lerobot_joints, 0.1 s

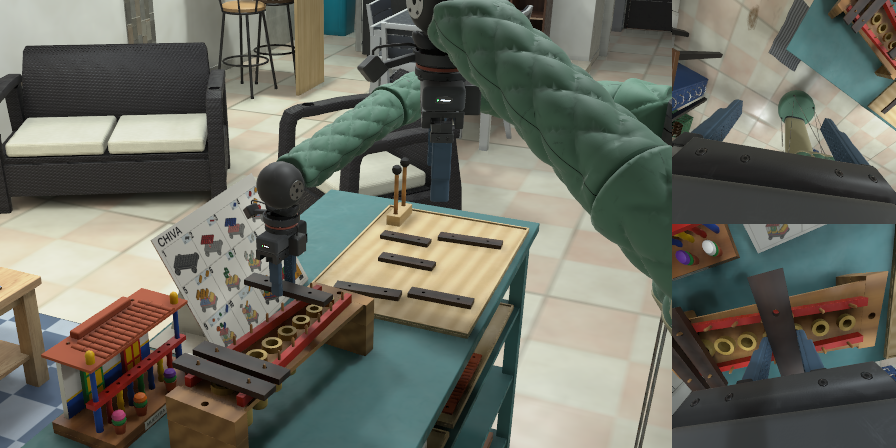R joints 92 37 -103 92 91 -78 80, 851 -159 216, 0 0 -100, -43 -90 0, 35. L joints 119 62 -85 117 -63 110 -120, 590 319 635, 0 0 -100, 0 -100 0, 110. Torso joints 792. Base. Camera 644 1303 1003, 6 -91 -41, -100 -7 0
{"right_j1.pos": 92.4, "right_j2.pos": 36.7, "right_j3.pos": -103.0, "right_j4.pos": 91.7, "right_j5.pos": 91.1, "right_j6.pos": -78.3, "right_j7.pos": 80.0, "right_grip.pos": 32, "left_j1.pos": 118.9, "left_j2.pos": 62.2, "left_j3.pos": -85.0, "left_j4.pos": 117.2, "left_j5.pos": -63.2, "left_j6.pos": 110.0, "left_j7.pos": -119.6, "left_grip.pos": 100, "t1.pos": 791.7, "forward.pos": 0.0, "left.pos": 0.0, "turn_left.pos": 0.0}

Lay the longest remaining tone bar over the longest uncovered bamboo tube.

{"right_j1.pos": 92.1, "right_j2.pos": 31.3, "right_j3.pos": -102.5, "right_j4.pos": 87.6, "right_j5.pos": 91.9, "right_j6.pos": -78.7, "right_j7.pos": 81.9, "right_grip.pos": 1, "left_j1.pos": 118.5, "left_j2.pos": 62.1, "left_j3.pos": -84.4, "left_j4.pos": 117.1, "left_j5.pos": -63.2, "left_j6.pos": 110.3, "left_j7.pos": -119.4, "left_grip.pos": 100, "t1.pos": 790.1, "forward.pos": 0.0, "left.pos": 0.0, "turn_left.pos": 0.0}
